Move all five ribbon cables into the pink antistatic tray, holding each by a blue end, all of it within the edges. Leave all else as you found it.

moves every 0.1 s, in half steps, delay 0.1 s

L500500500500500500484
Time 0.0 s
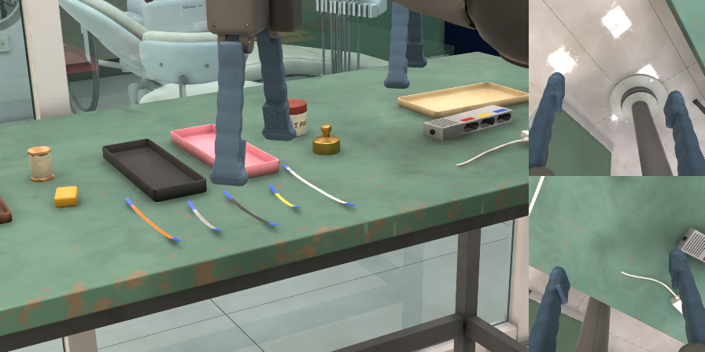C519 R551572571500600500534500594124e624515611 L497564454500600500534500594124e543515386

R507500508 L495502507500502500500
R517500517 L490504516500504500468
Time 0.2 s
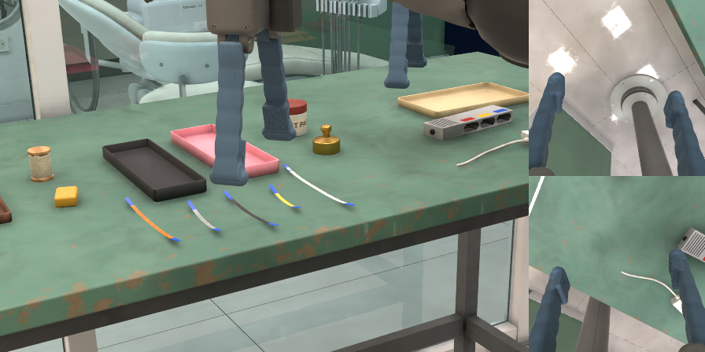C519 R551572571500600500534500594124e624515611 L497564454500600500534500594124e543515386

R525500526 L479510537500510500500
R529500530 L468516557500516500472
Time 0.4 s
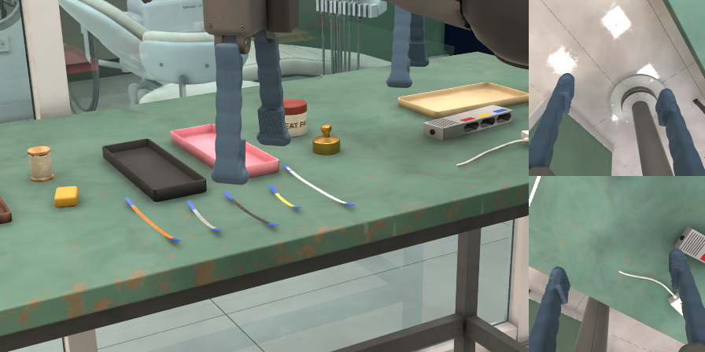C519 R553572572500600500534500594124e625515612 L496564456500600500535500594093e542516387

R524500524 L456526578500526500500
L450534594500534500482
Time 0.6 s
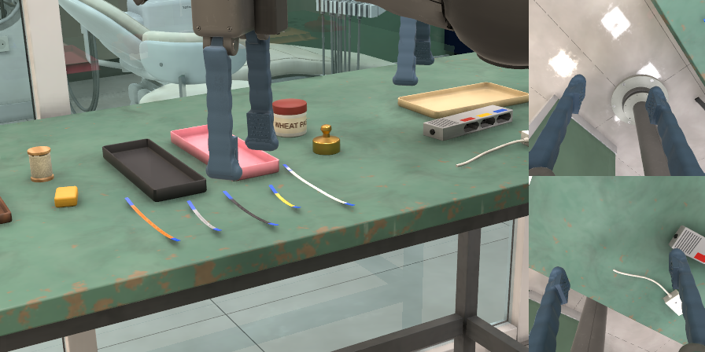C519 R555572575500600500534500594124e628515614 L493566461500600500540500592075e540516392

R505500506 L445540601501540502500
L445544601501542502483
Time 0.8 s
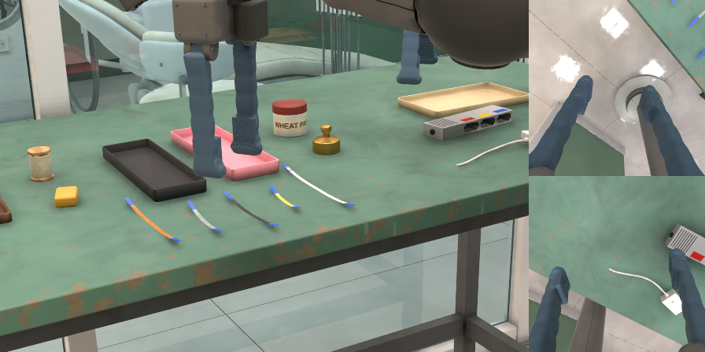C519 R556572576500600500534500594124e630515615 L489569469501600500549499587059e537518400

L447550597500544503500
L447554594500544503483
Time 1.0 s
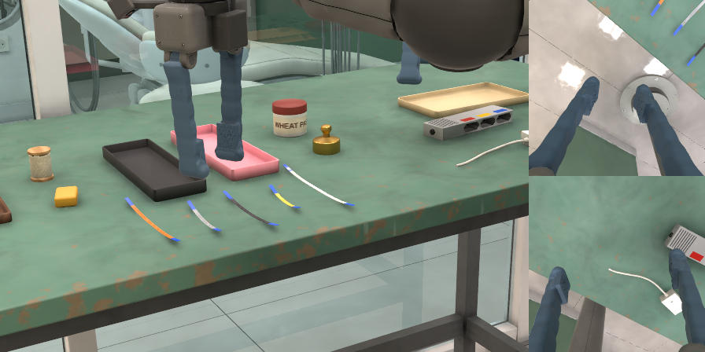C519 R556572576500600500534500594124e630515615 L484572477501600500560499580043e535521410

L448564593500544503500
L450574589500544503496
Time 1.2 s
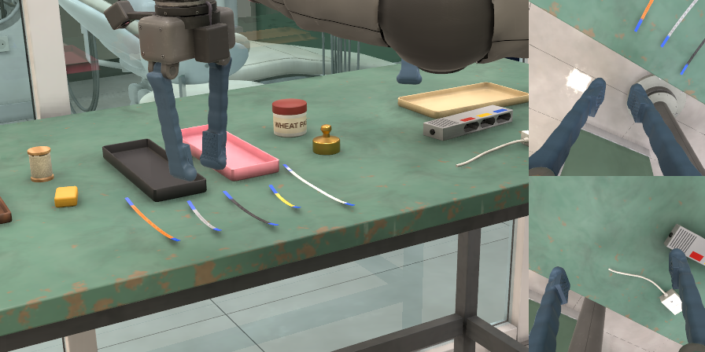C519 R556572576500600500534500594124e630515615 L480577485501600500569499572028e534523421

L456582578501540504500
L466584561501534504500
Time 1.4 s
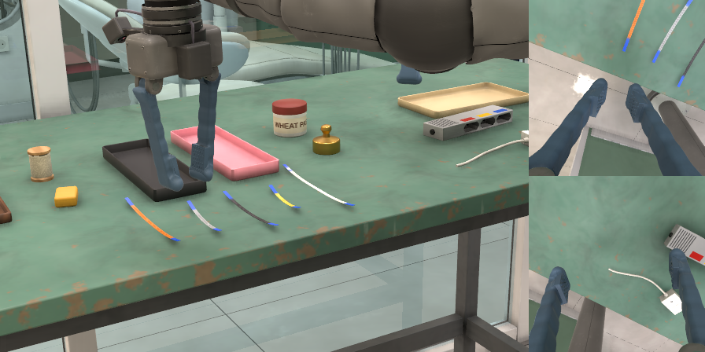C519 R556572576500600500534500594124e630515615 L476583493502600500578499562025e534526433

L476576542501526504500
L484560524501518504500
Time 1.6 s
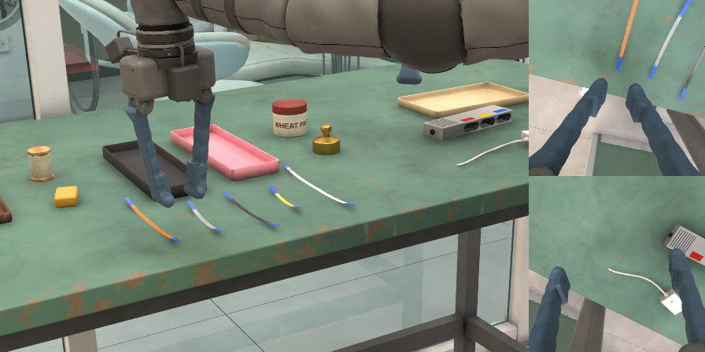C519 R556572576500600500534500594124e630515615 L473590498502600500584499555025e536528443

L491540511
L495520504500506503500
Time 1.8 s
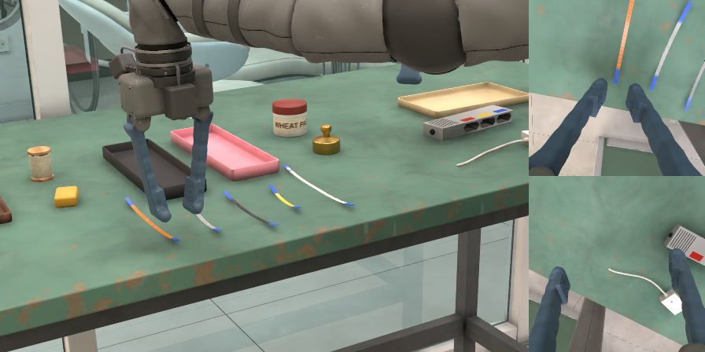C519 R556572576500600500534500594124e630515615 L472595500501600500586499550025e538530448

L497508503
hold
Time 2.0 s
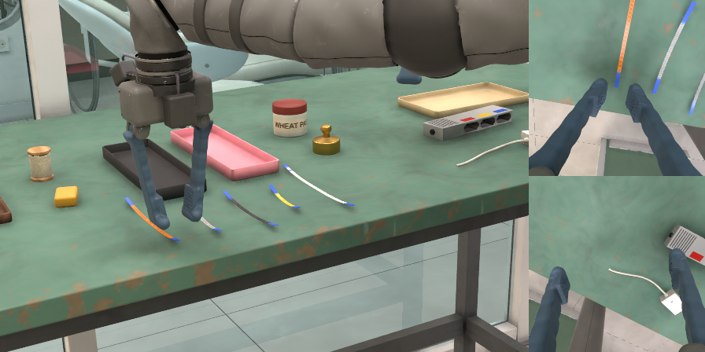C519 R556572576500600500534500594124e630515615 L472597500500600500587500549025e538531449

hold
hold
L500510500
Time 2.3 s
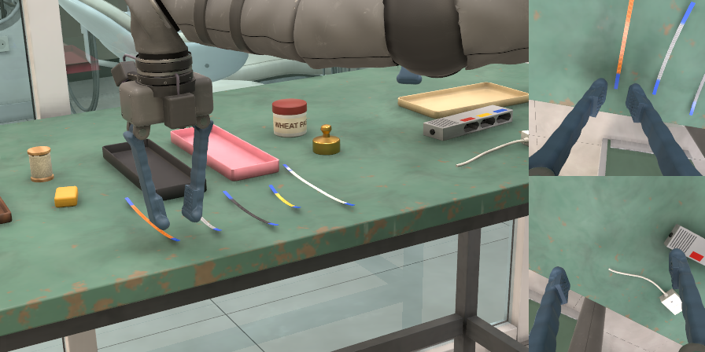C519 R556572576500600500534500594124e630515615 L471597500500600500587500549025e538531450

L500522500
L500534500
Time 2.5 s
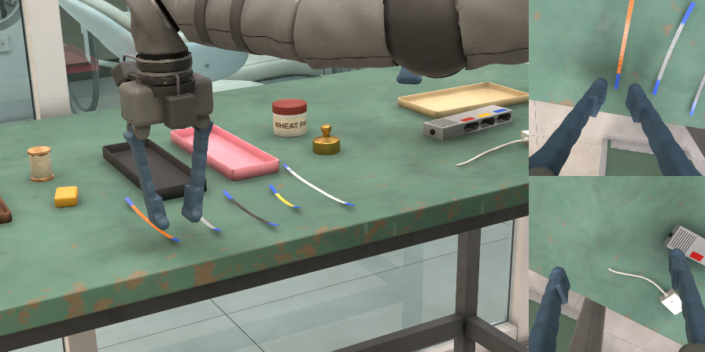C519 R556572576500600500534500594124e630515615 L471597500500600500587500549025e538531450

L498540501500500500488
L498534501
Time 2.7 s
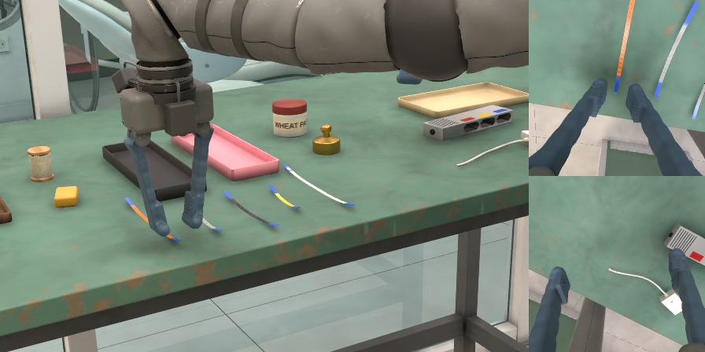C519 R556572576500600500534500594124e630515615 L471600500500600500587500549025e538532450

L500524500
hold
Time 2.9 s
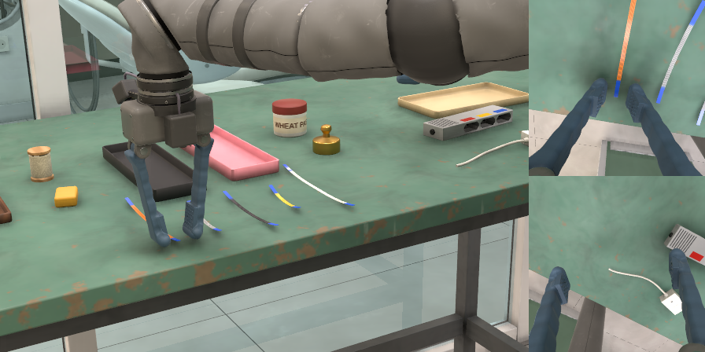C519 R556572576500600500534500594124e630515615 L471603500500600500587500549023e539534452

L500504500
hold
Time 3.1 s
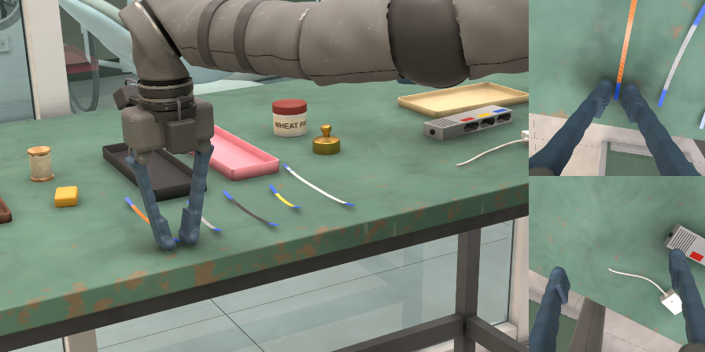C519 R556572576500600500534500594124e630515615 L471605500500600500587500549013e539534452

L500500500500500500493
hold
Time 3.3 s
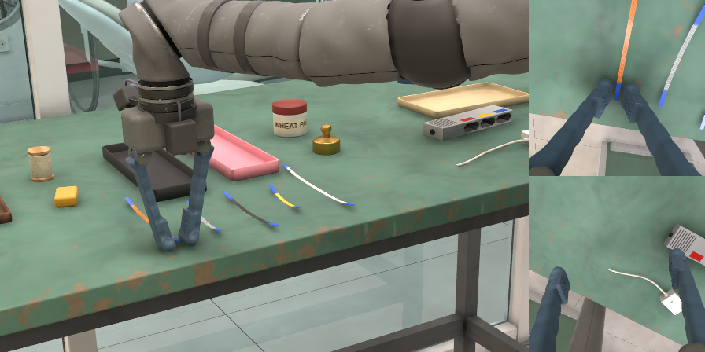C519 R556572576500600500534500594124e630515615 L471605500500600500587500549013e539534452

hold
hold
L500486500503500500500
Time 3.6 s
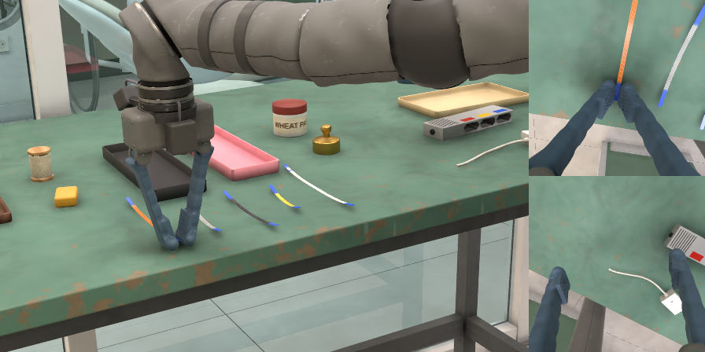C519 R556572576500600500534500594124e630515615 L471605500500600500587500549005e539534452

L498472501505500503500
L498452504514500507500
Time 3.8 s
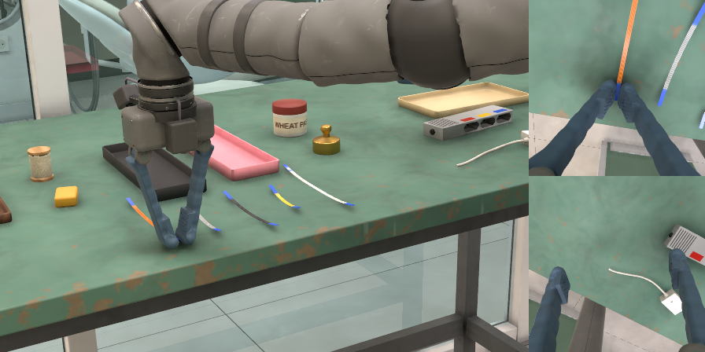C519 R556572576500600500534500594124e630515615 L471604500500600501587500549005e539534451

L499440511520500511500
L509440540526500515500
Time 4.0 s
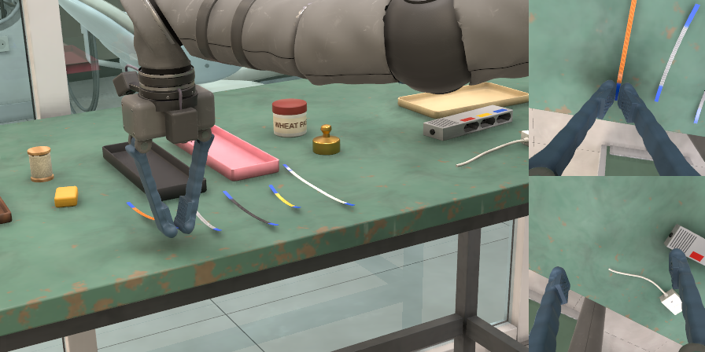C519 R556572576500600500534500594124e630515615 L471600501497600505587500549004e538534447

L519448574526500515500
L530466604522500510500
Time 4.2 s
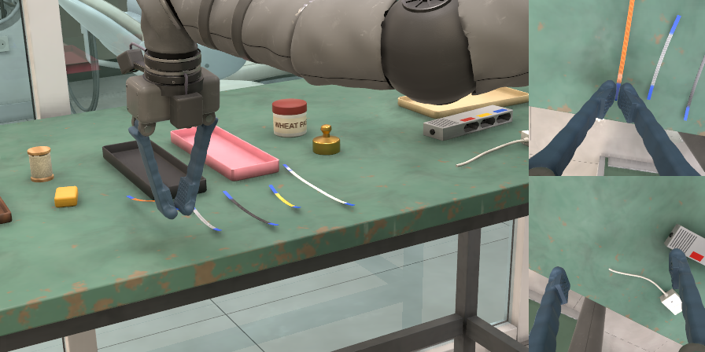C519 R556572576500600500534500594124e630515615 L472594504493599512587501549004e537535439

L533478620518500508500
L537490627515498508500
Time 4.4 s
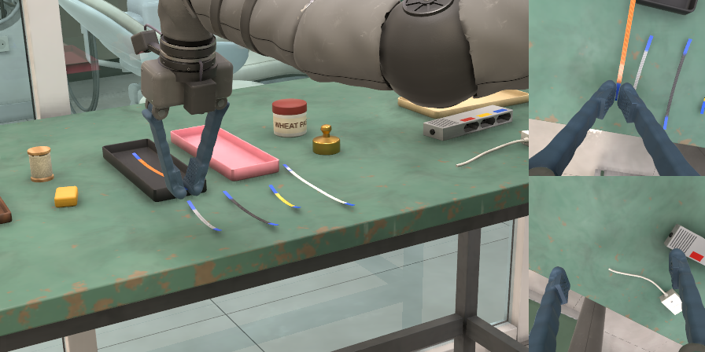C519 R556572576500600500534500594124e630515615 L474591513490598518587500549004e537535438

L536496630514498507500
L536500630514498507500
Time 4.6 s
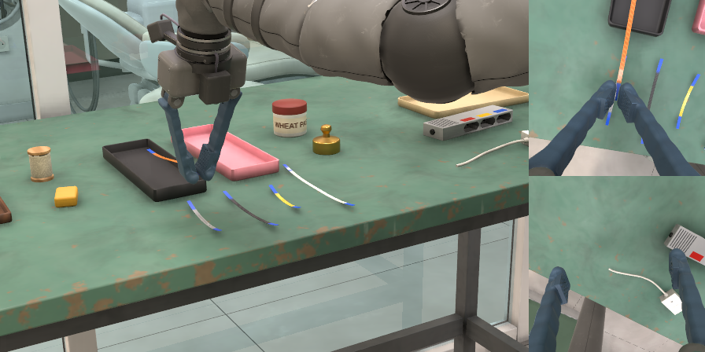C519 R556572576500600500534500594124e630515615 L477591524487597522587500549004e537536443

L536504633515496508500e520498575
L535506631514496509500
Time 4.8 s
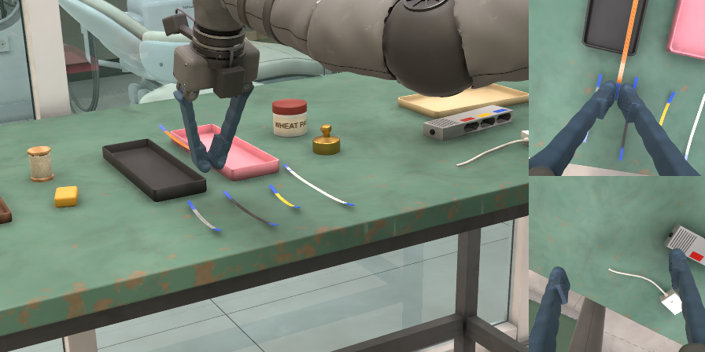C519 R556572576500600500534500594124e630515615 L480591535486596526587500550004e539536450

L535510629514498509500
L533514617511498506500
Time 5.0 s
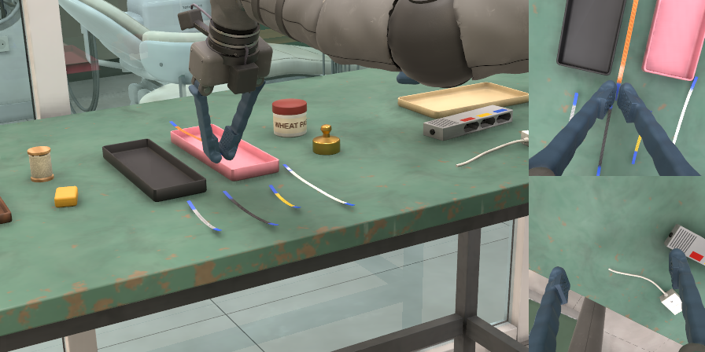C519 R556572576500600500534500594124e630515615 L483591546483594529586500551004e541535457

L530516604510498505500
L523516581
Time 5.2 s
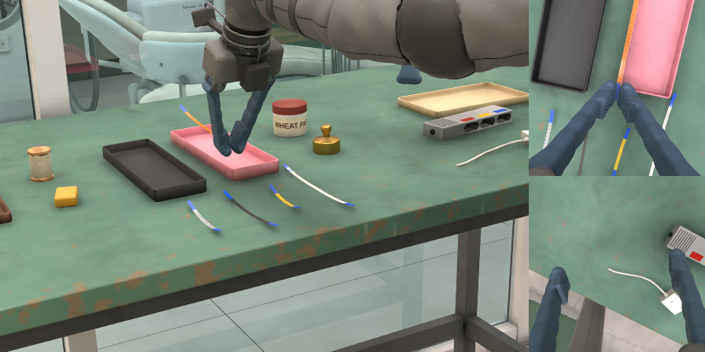C519 R556572576500600500534500594124e630515615 L486593556481593532586499551004e544535464

L516516558
L508510530
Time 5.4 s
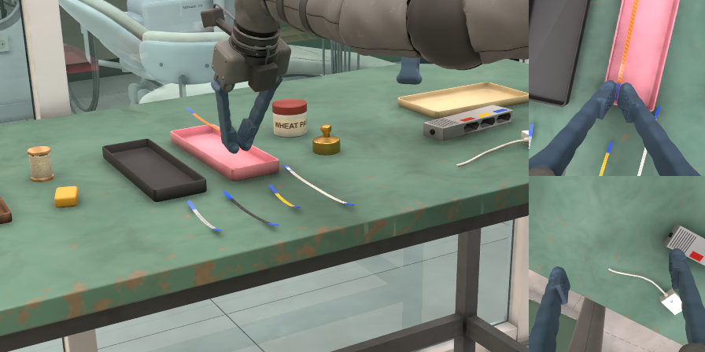C519 R556572576500600500534500594124e630515615 L488594563481592533586499552004e548535471

hold
L501502504
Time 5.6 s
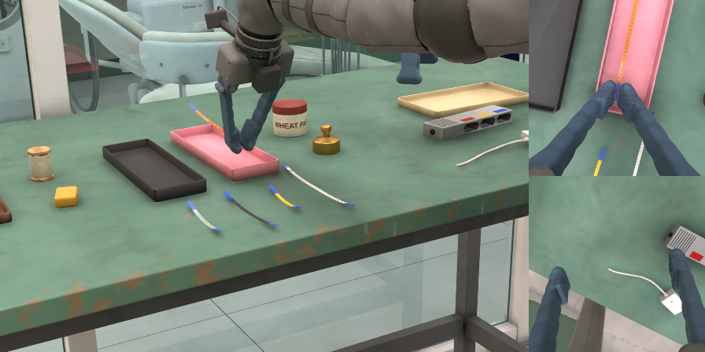C519 R556572576500600500534500594124e630515615 L489595565480592533585499552004e550534475

hold
hold
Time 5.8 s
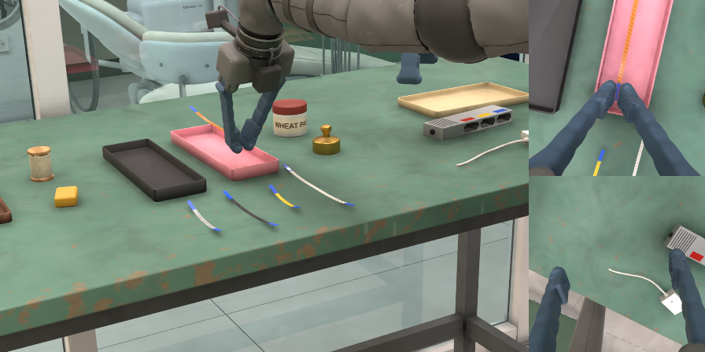C519 R556572576500600500534500594124e630515615 L489595566480592533585499552004e550534476

hold
hold
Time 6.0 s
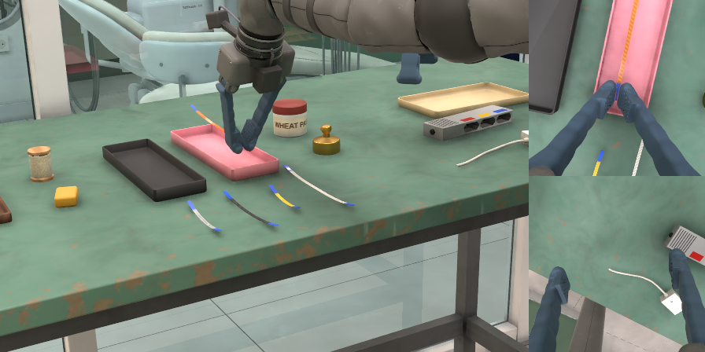C519 R556572576500600500534500594124e630515615 L489595566480592534586500552004e550534476

L500510500
L502520499498498501500
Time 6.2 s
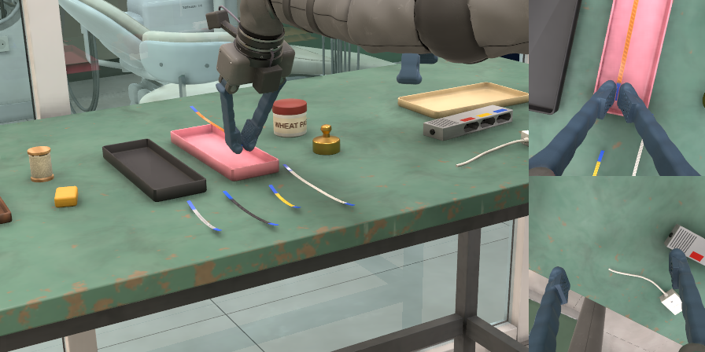C519 R556572576500600500534500594124e630515615 L489595566480592534586500552004e550534476

L502532499498494501500
L502538499499494498500
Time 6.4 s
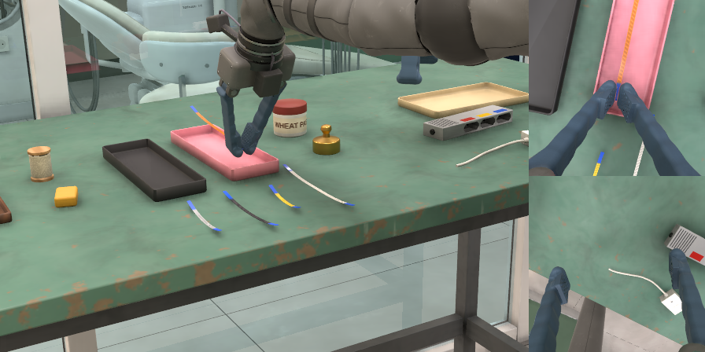C519 R556572576500600500534500594124e630515615 L489597566480592533585500552004e551535476

L500532500499494498500
L501522502500498500509
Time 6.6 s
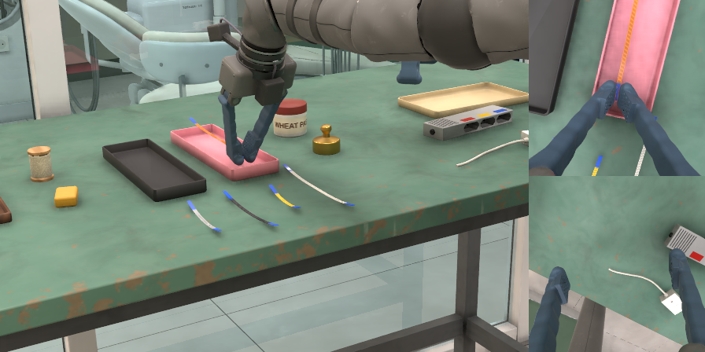C519 R556572576500600500534500594124e630515615 L489600565479592532584500554004e551536477

hold
L500504500500500500500
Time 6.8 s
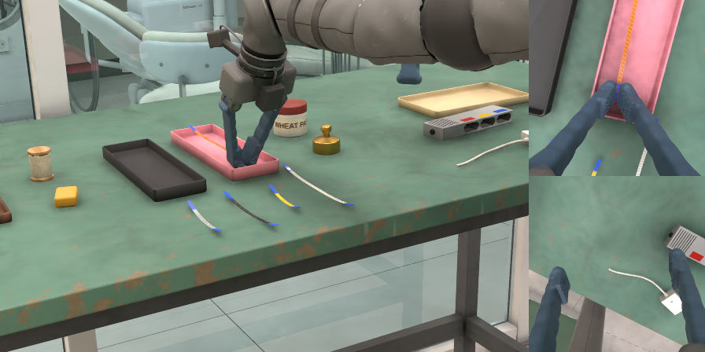C519 R556572576500600500534500594124e630515615 L489602566479592532584500555004e552536478

hold
hold
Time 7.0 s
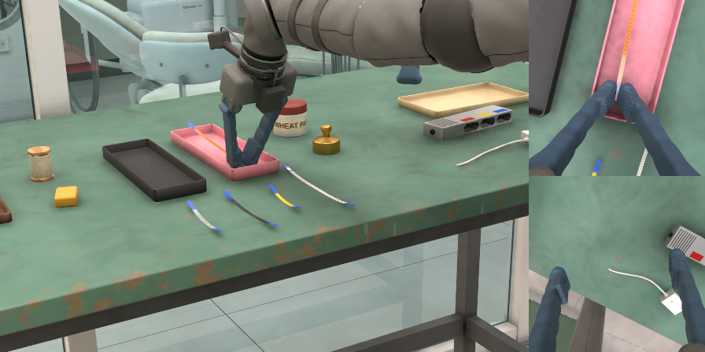C519 R556572576500600500534500594124e630515615 L489602566479592532584500555011e552537477

hold
hold
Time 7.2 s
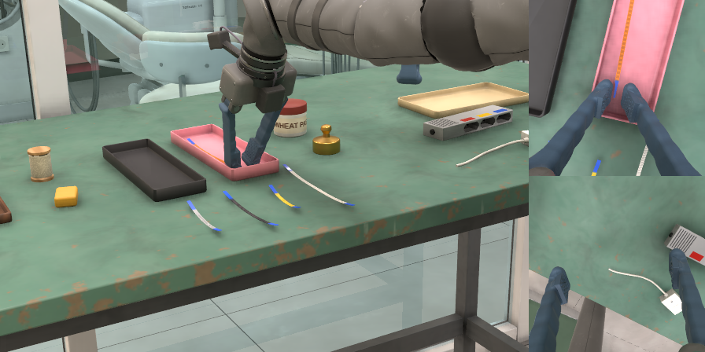C519 R556572576500600500534500594124e630515615 L489602566479592532584500555013e552537478

hold
hold
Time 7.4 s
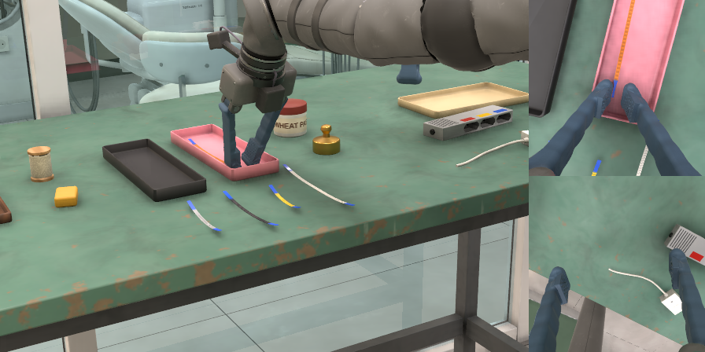C519 R556572576500600500534500594124e630515615 L489602566479592532584500555013e552537478

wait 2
L500488500
L500474497
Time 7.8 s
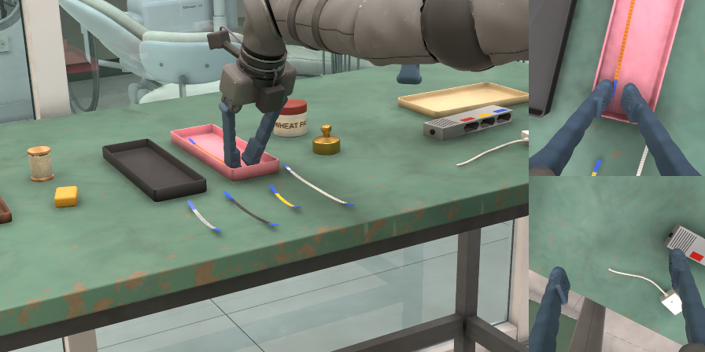C519 R556572576500600500534500594124e630515615 L489602566479592532584500555013e552537478

L498456483499500498500
L497446460496502498500
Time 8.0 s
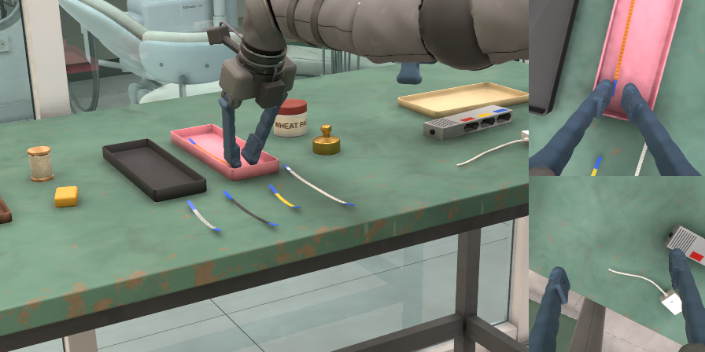C519 R556572576500600500534500594124e630515615 L489600565479592532584500555013e552536477

L492450427490504495500e455488430
L490460397485508489512
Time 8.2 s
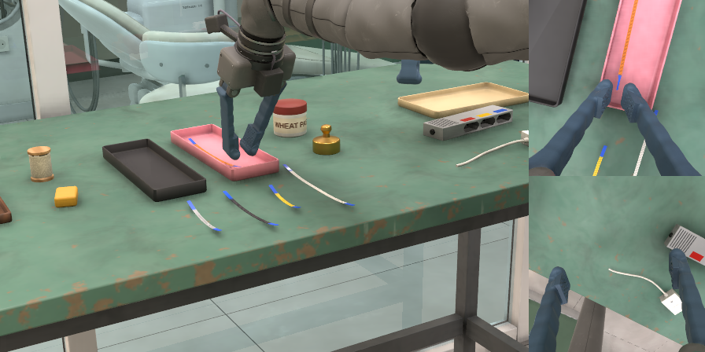C519 R556572576500600500534500594124e630515615 L489595562480593531584500554013e549536474

L489474377480510486500
L488484370476512484500
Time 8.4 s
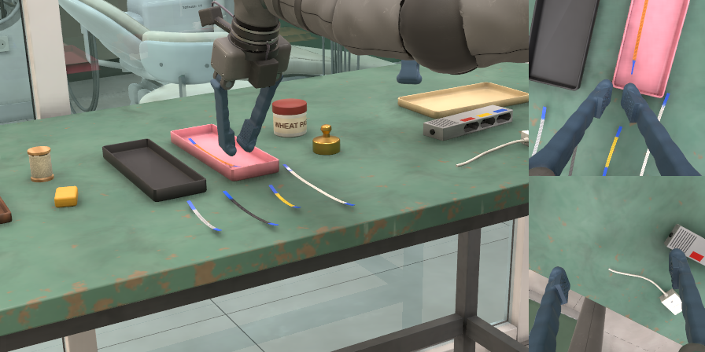C519 R556572576500600500534500594124e630515615 L488592553483595527585501553013e545535467

L488492367473512484500
L489500366473512484500
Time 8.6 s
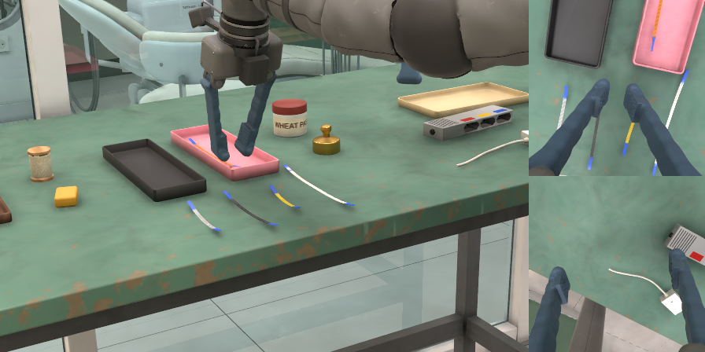C519 R556572576500600500534500594124e630515615 L487590542487597521587501550024e542534460

L488506365473512484500
L489512369474512485500
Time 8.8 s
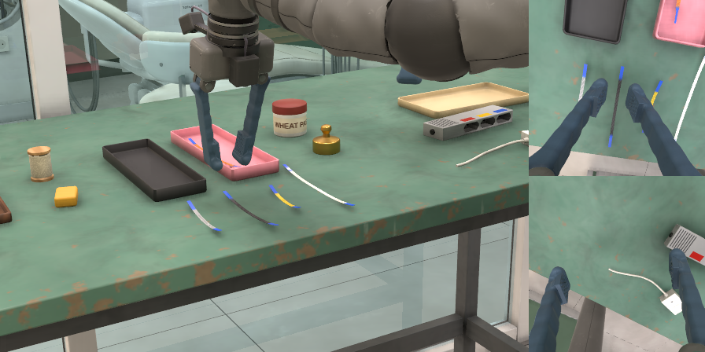C519 R556572576500600500534500594124e630515615 L486590531492599514588501547025e540534456

L490520382477510486500
L490526397481508490500
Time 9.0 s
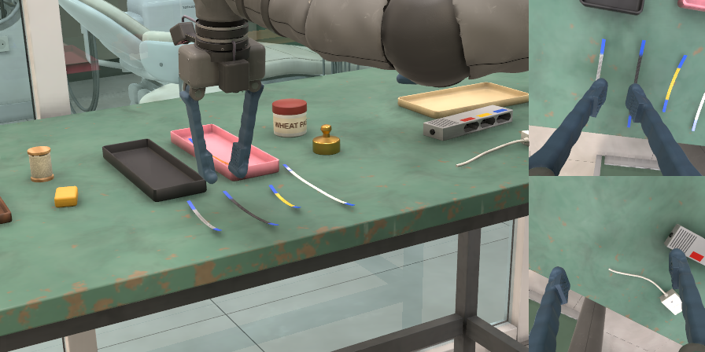C519 R556572576500600500534500594124e630515615 L485591520496600507590500544025e539534451

L494530426
L496528453
